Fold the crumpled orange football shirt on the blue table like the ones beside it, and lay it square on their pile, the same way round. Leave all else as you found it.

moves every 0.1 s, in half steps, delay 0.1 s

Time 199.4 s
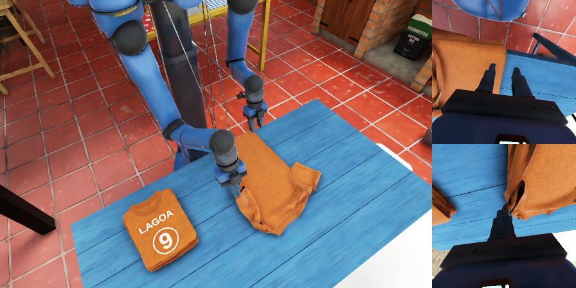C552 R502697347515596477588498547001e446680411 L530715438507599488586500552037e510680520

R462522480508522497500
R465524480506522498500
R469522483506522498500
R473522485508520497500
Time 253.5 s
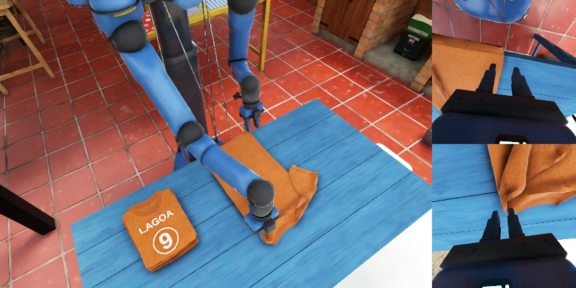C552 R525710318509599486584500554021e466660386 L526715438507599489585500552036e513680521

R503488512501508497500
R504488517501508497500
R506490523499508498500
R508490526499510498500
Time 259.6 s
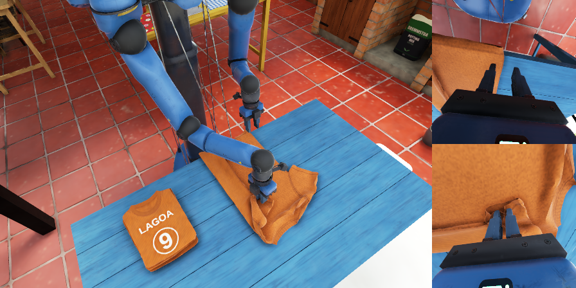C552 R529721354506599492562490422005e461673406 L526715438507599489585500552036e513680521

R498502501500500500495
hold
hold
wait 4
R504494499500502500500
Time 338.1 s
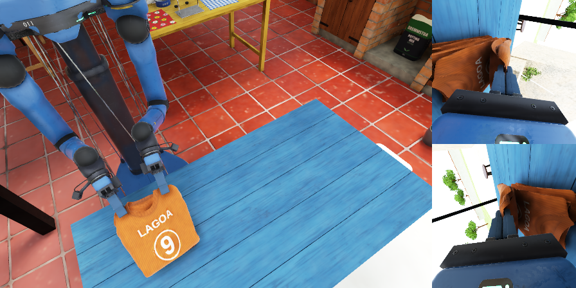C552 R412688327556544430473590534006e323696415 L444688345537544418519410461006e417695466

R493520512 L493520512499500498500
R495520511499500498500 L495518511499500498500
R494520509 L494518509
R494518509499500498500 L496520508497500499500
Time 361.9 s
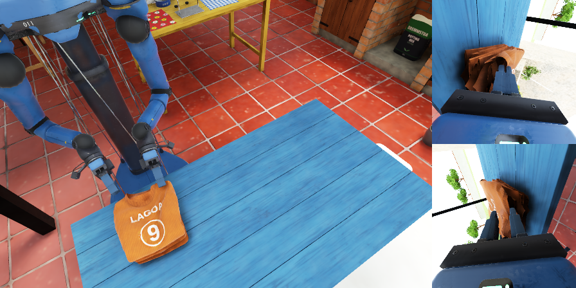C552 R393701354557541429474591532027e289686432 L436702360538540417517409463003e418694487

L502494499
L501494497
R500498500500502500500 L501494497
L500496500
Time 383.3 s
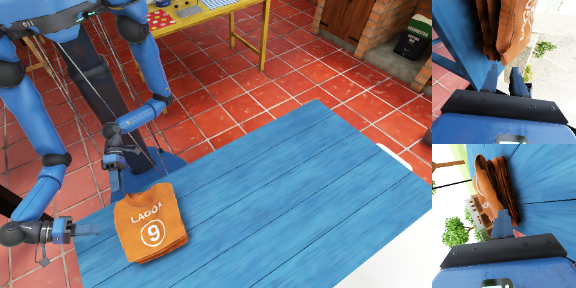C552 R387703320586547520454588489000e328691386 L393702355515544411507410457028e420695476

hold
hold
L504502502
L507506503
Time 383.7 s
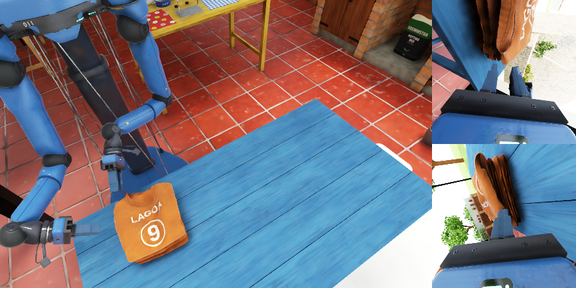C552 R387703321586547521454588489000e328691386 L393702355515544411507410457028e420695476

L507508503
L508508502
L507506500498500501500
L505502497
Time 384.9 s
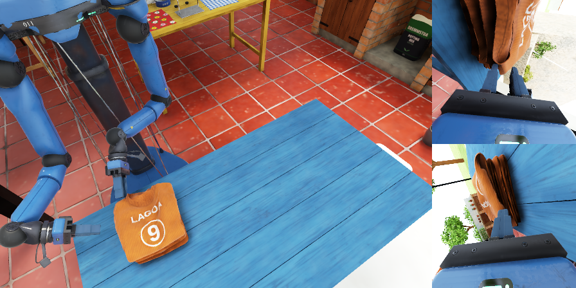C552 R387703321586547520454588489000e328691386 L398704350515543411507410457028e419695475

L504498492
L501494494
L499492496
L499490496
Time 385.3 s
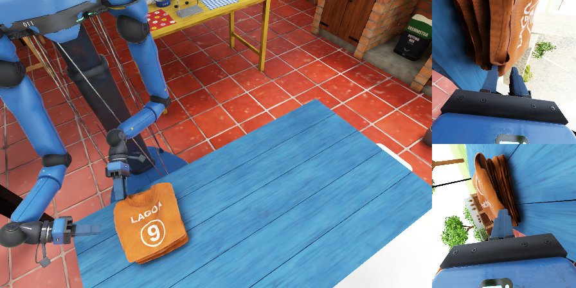C552 R387703321586547520454588489000e328691386 L399703348515543411507410457028e418695473

L499490496
L499492496
L500496490
L501498487
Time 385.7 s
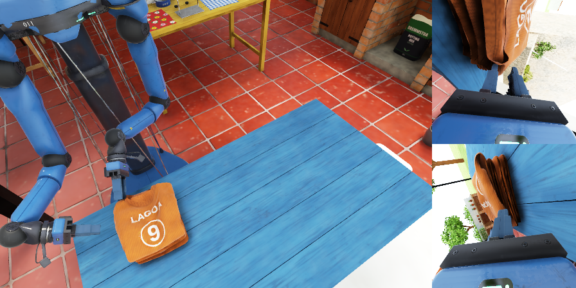C552 R387703321586547520454588489000e328691386 L399701347515543411507410457028e418695472

L501498484
L503498483
L503498486
L502500492
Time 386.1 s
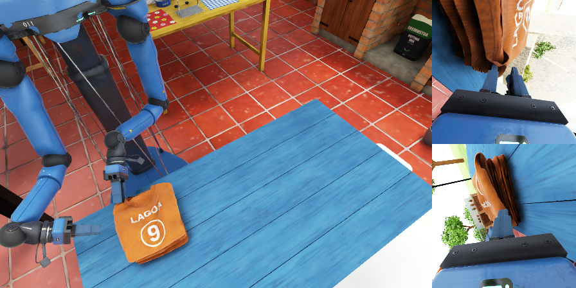C552 R387703321586547520454588489000e328691386 L399701343515543411507410457028e416696469

hold
hold
L500498500500500500492
L500500500
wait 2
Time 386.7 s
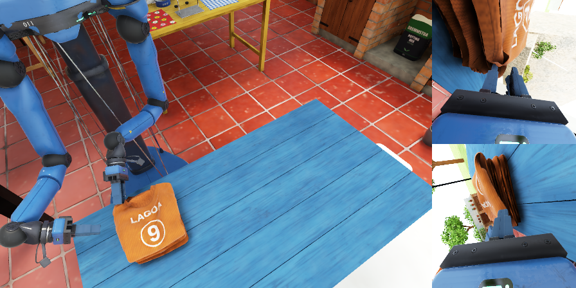C552 R387703321586547520454588489000e328691386 L399701343515543411507410457028e416696468

hold
hold
L500500500500500500493
hold
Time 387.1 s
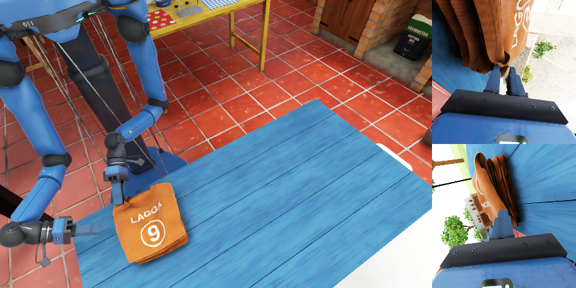C552 R387703321586547520454588489000e328691386 L399701343515544411507410457014e416696468

L499502503500500500494
hold
L499502503500500500497
L499502503
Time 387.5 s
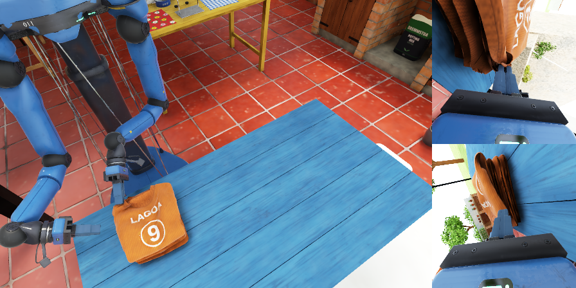C552 R387703321586547520454588489000e328691386 L399702343515544411507410457000e416696468

L499504503
L499502503
L499502503
hold
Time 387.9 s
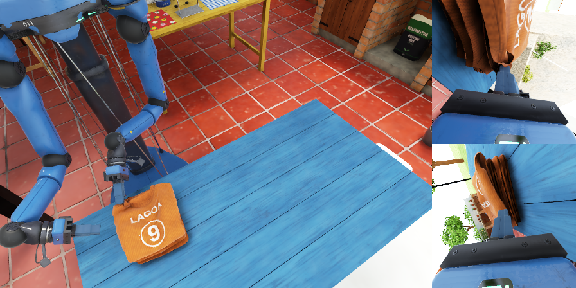C552 R387703321586547520454588489000e328691386 L399702344515544411507410457000e416696469

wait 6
L498498501500500500515
L498496501500500500530
L497496499
L497498499501500502535
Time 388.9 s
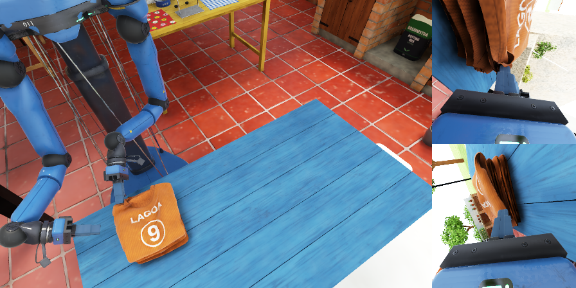C552 R387703321586547520454588489000e328691386 L399702344515544411507410457000e416696469

L497496499
L497494499500500500513
L497496499
L497496499500500500505
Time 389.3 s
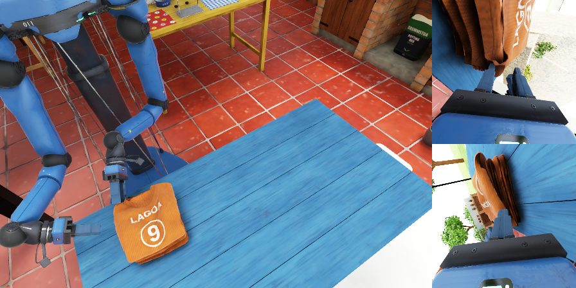C552 R387703321586547520454588489000e328691386 L398701344515544411508410457039e416696468

hold
L498496501
hold
hold
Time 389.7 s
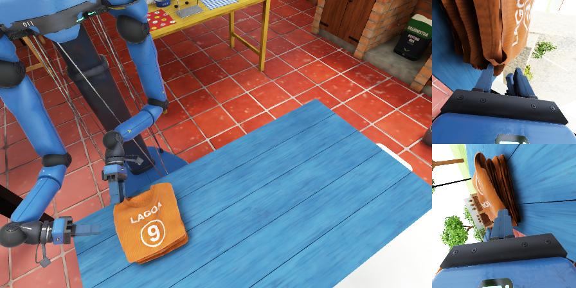C552 R387703321586547520454588489000e328691386 L398701343515544411508410457044e416696468

hold
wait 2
L499500496508500502500
L502500492517498503500
L502500492522498504500
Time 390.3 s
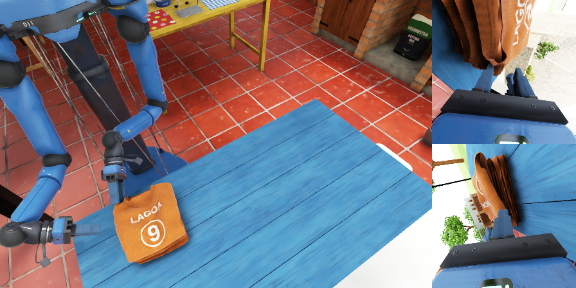C552 R387703321586547520454588489000e328691386 L398701343514548413508412453044e416695467

L501502494522498504500
L501502494521498503500
L501502497521498503500
L501502497522498504500
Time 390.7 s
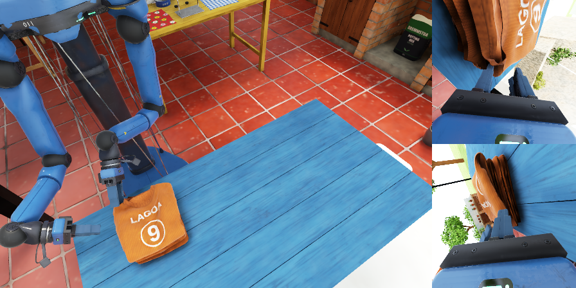C552 R387703321586547520454588489000e328691386 L398701341514562423511421439044e413695458

L500502500522498504500
L500502500522498504500
L499504503519498504494
L499502503511498502500
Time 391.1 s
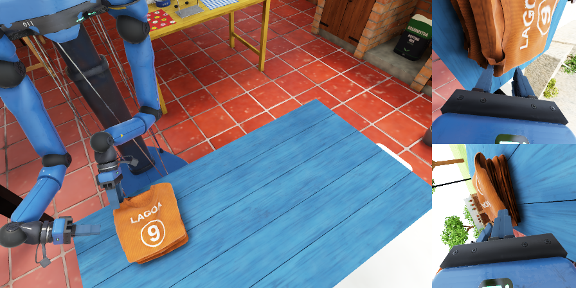C552 R387703321586547520454588489000e328691386 L398702342513575435515434426044e411693448

L499502503506500501487
L499502503
L499504503500500500489
L501504504
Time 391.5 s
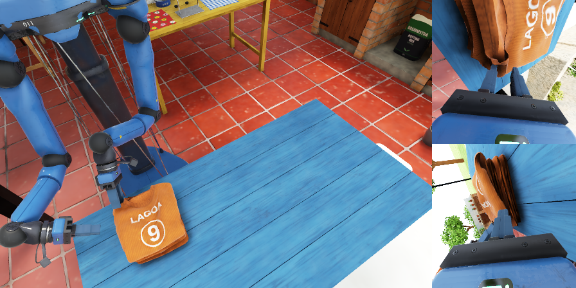C552 R387703321586547520454588489000e328691386 L398702342513577437515436425026e410693448

L501504504499500498493
L499504506
L499504506500500500492
L499504506
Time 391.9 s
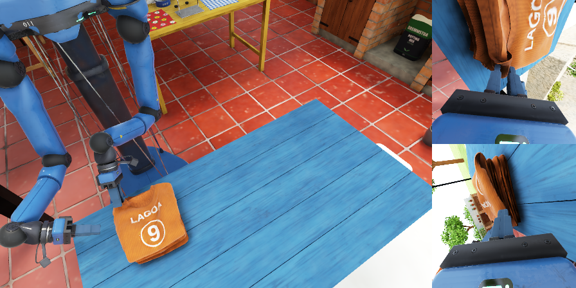C552 R387703321586547520454588489000e328691386 L398704343513577437515436425011e411693449

L499506506500500500497
L499504506
L497504507
L499502506
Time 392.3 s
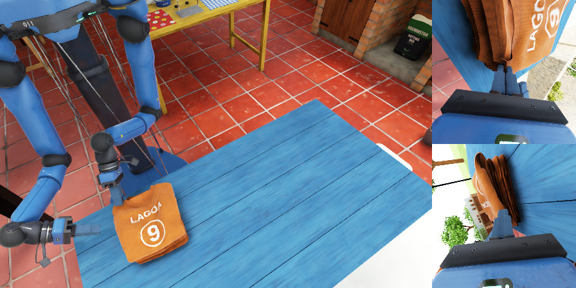C552 R387703321586547520454588489000e328691386 L398705344513577437515436425006e411693450

L501502504
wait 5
L500498500
hold
L500498500
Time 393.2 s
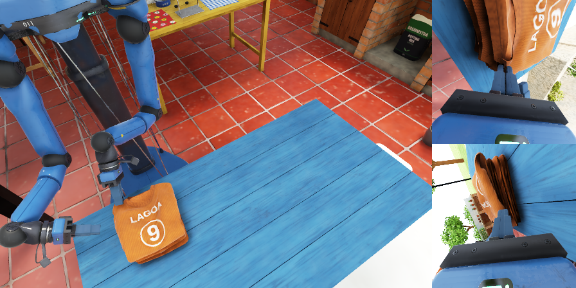C552 R387703321586547520454588489000e328691386 L398705345513577437515436425006e411694451

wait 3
L498496501
L498492501499500503500
L498490501
L500488500498500501495
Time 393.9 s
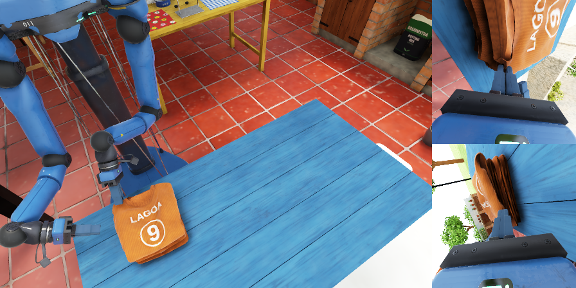C552 R387703321586547521454588489000e328691386 L397704345513577437515436425006e411693451

L500486500494500499500
L502484499489502498500
L501484497486504497500
L501482497486504497500
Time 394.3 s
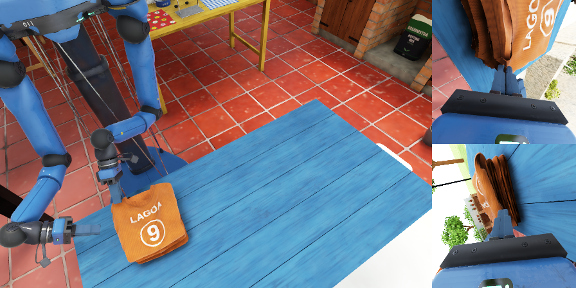C552 R387703321586547521454588489000e328691386 L398701345512574434515432428004e411694452

L499480498486502497500
L501480497486502497500
L502478499486504497500
L502478499486504497500
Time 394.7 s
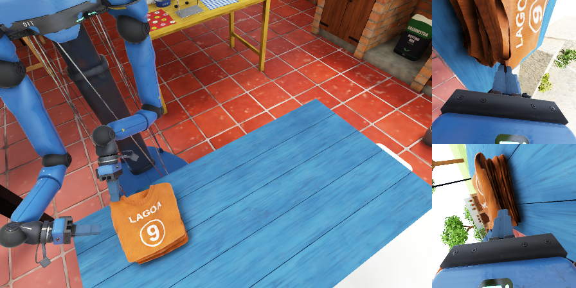C552 R387703321586547521454588489000e328691386 L398696344512565425511424436004e412695456

L502476496486502497500
L502474496486502497500
L501474497486502497500
L502474499487502499500
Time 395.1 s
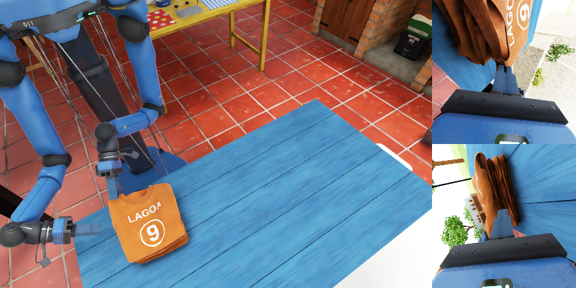C552 R387703321586547521454588489000e328691386 L398692343512558419509418443004e413695458

L502484499492502498500
hold
L500500500
hold
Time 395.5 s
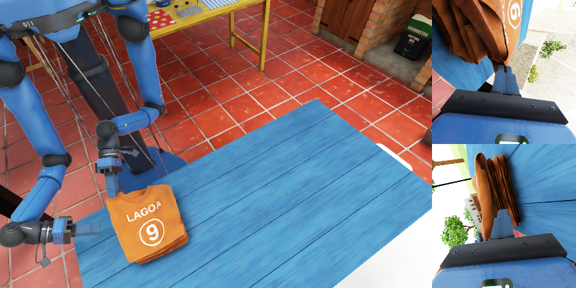C552 R387703321586547520454588489000e328691386 L398688343511553416507415448004e414695460

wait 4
R509500503
R521502505
R524504507
R524502507
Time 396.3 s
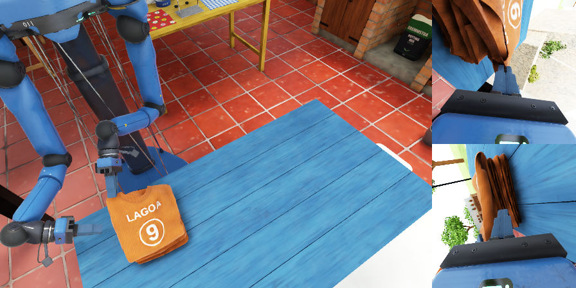C552 R389703321586547521454588489000e328691387 L398688343511553416507415448004e414695460

R523502506
R522502507
R522502507
R523500506
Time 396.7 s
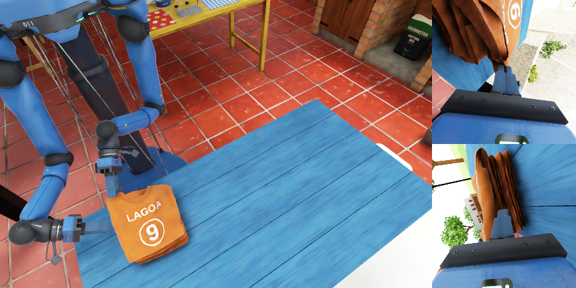C552 R395704323586547521454588489000e329692388 L398688343511553416507415448004e414695460

R523500506
R523500506
R523500506
R523500506
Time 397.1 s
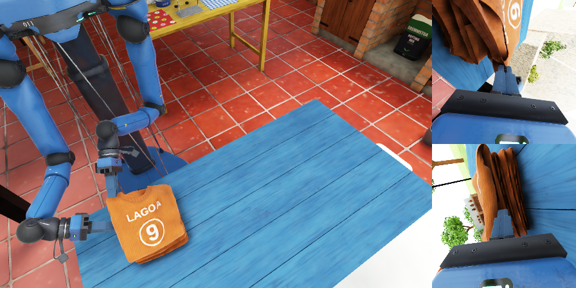C552 R400704324586547521454588489000e331692388 L398688343511553416507415448004e414695460

R523500506
R522500504
R521500505
R521500505
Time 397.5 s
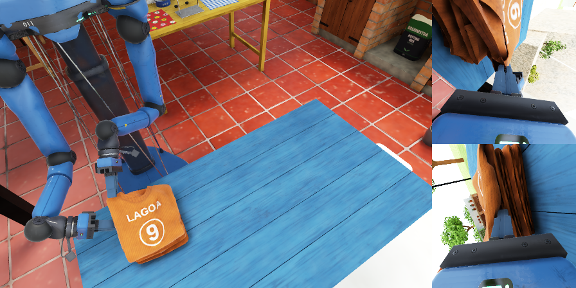C552 R405704325586547521454588489000e332692388 L398688343511553416507415448004e414695460

R518500505
R518498505
R518498505
R517500503
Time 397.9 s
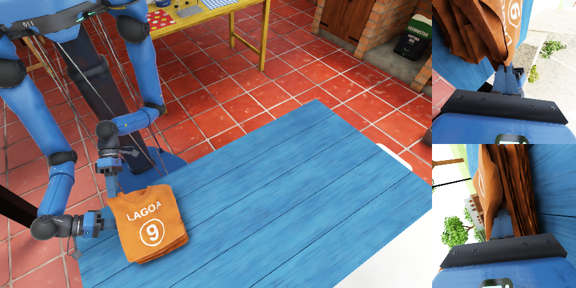C552 R410704326586547521454588489000e334691388 L398688343511553416507415448004e414695460

R515500504
R515498504
R515498504
R515500504
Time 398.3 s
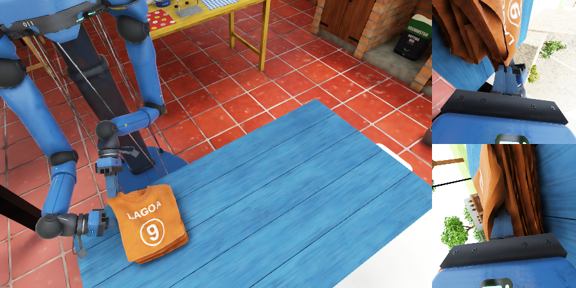C552 R413704327586547521454588489000e334691388 L398688343511553416507415448004e414695460

R513500505
R512498504
R512498504
R511500502
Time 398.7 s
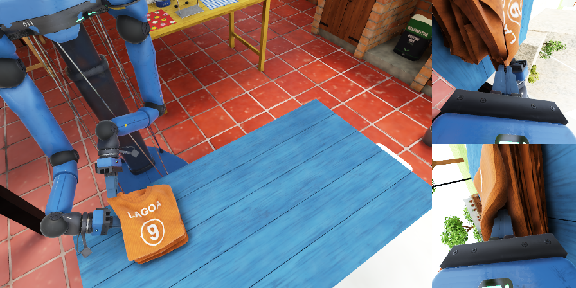C552 R416704328586547521454588489000e335691388 L398688343511553416507415448004e414695460

R507500503
hold
hold
hold
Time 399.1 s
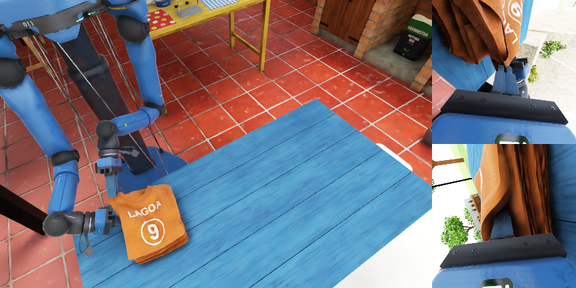C552 R418704328586547520454588489000e336691388 L398688343511553416507415448004e414695460

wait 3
R498500501 L499508503
R497500499 L498518504
R497500499 L498520504
R496498501 L499518506
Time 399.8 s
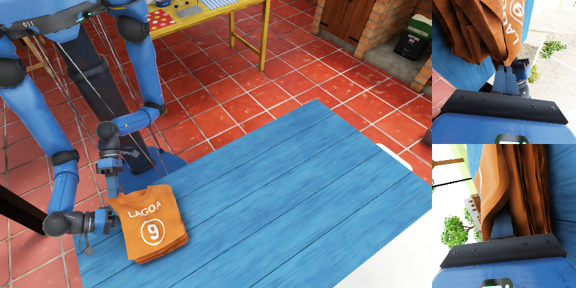C552 R417704328586547521454588489000e335691388 L398690343511553416507415448004e414695461

R493498500 L498516504501502502500
R492500498 L498516504
R491500497 L498514504
R488500496 L498512504
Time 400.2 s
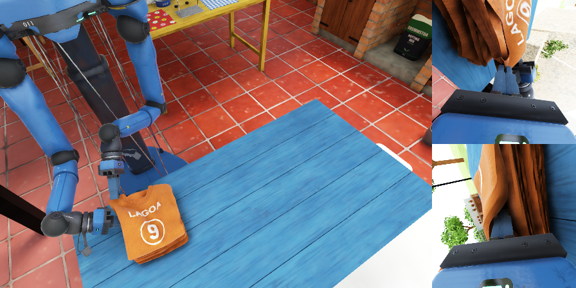C552 R416704328586547521454588489000e335691389 L398694344510553416507415447004e415695463

R482498495 L499510503
R479498495 L499510503
R477498494 L499510503
R476500493 L498508504
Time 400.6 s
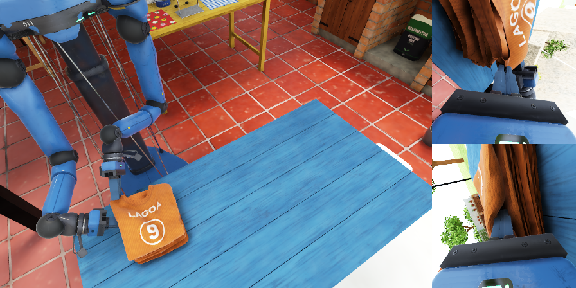C552 R412704327586547520454588489000e334691388 L398697345510553416507415447004e415695465

R476500493 L498508504
R476498493 L499508503
R477498491 L499508503
R478498493 L499508503
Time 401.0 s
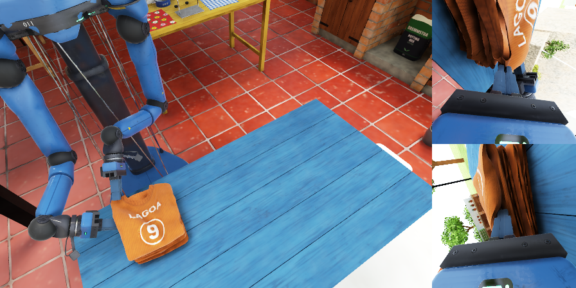C552 R407704325586547520454588489000e333691388 L397699346510553416507415447004e415695466

R478498496 L499510503
R478498496 L499508503
R478498496 L499508503
R478496496 L501506502
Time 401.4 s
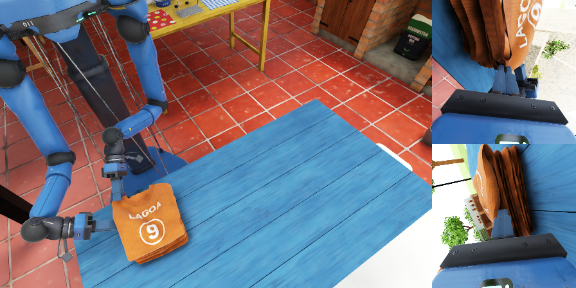C552 R402704324586547520454588489000e331692388 L397701346510553416507415447004e416695467

R478496496 L501506502
R477496494 L498506501
R478496496 L498504501
R478496496 L498502501
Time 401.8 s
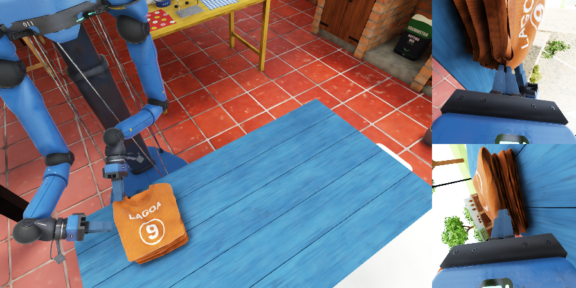C552 R397703323586547520454588489000e330691387 L397703346510553416507415447004e416696468

R478496496 L501504502
R478496493 L501504502
R477496494
R478494496 L498502501
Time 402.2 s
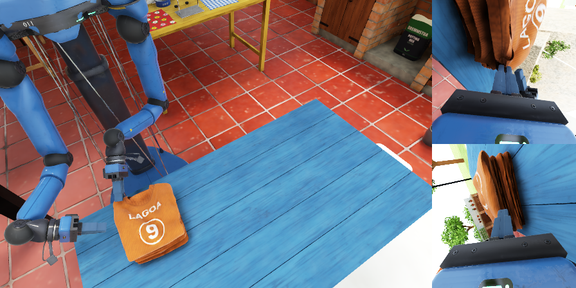C552 R392702322586547520454588489000e329691387 L397703347510553416507415447004e416696468

R479494495
R479494495
R486496497 L500500500
hold
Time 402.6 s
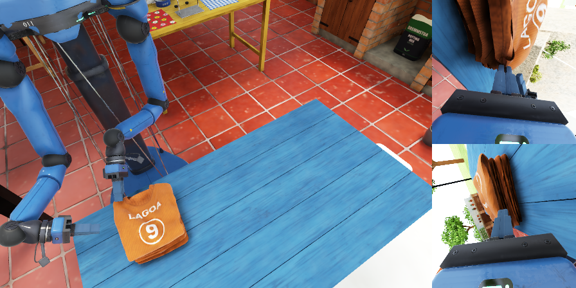C552 R387701321586547520454588489000e328691386 L397704347510553416507415447004e416696468

hold
hold
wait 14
L504496502499500498500
L508492504
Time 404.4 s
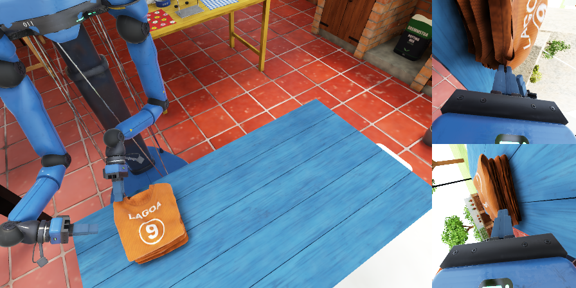C552 R386701321586547521454588489000e327691386 L397704347510553416507415447004e416696469

L509492506
L506494505499498498500
L506496505
L506500505
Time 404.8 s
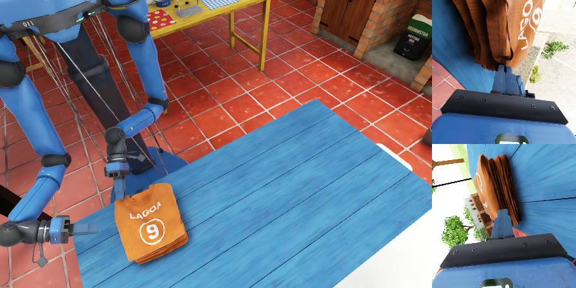C552 R386701321586547520454588489000e327691386 L399702348512553416507415448004e417696469

L506502505
L503502505
L503502505
L502502503500500500518
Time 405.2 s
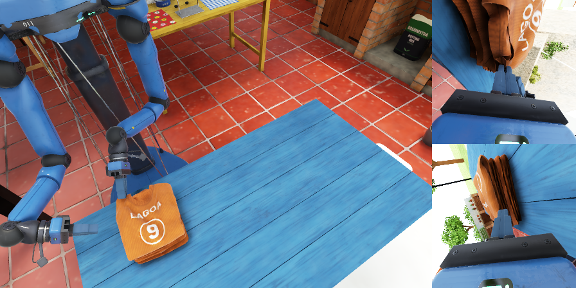C552 R386701321586547520454588489000e327691386 L400703349512552416507415448004e417696471

hold
L502498499
L502496499
L501494497
